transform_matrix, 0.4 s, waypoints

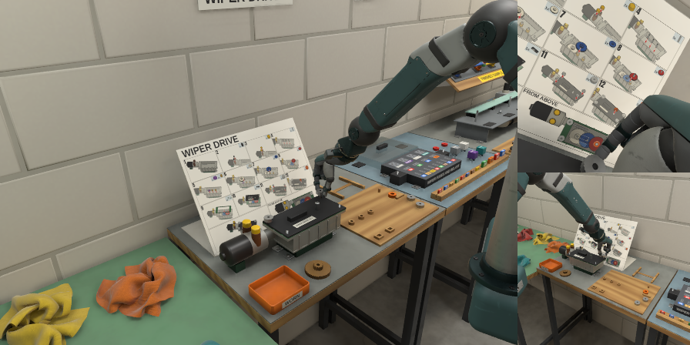R 292 621 966, -13 9 -99, 57 82 0, 11, tips 15 28 124, 15 66 125, 7 44 65. Base. Camera -611 208 1472, 75 52 -41, 56 -83 -4
matrix: -0.811 0.569 -0.134 0.292 0.562 0.822 0.091 0.621 0.162 -0.001 -0.987 0.966; gripper: 0.011; thumb: 0.015 0.028 0.124; index: 0.015 0.066 0.125; middle: 0.007 0.044 0.065
base: 0.000 0.000 0.000

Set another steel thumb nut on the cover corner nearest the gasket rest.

matrix: -0.812 0.568 -0.136 0.292 0.560 0.823 0.092 0.621 0.164 -0.002 -0.986 0.957; gripper: 0.000; thumb: 0.016 0.034 0.123; index: 0.016 0.059 0.123
